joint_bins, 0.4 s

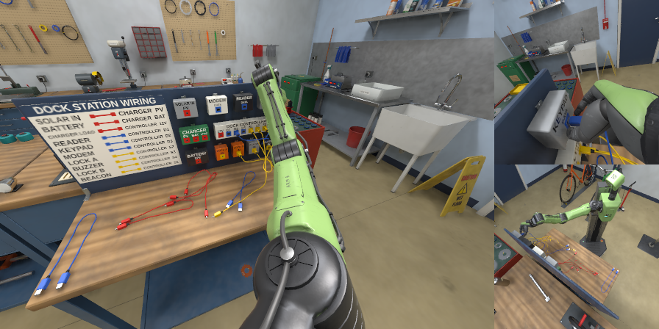R joints 61 69 62 -93 98, 397 -810 334, 55 -46 -69, -70 -71 -8, 15, tips 15 26 125, 15 68 126, 7 44 74, -10 40 66. Torso joints 660. Base. Head -60 36. Camera 94 -76 552, 41 -70 -58, -86 -50 0

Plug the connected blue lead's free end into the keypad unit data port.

119 132 137 120 124 38 128 128 128 128 128 128 128 128 128 128 128 128 128 128 128 128 128 128
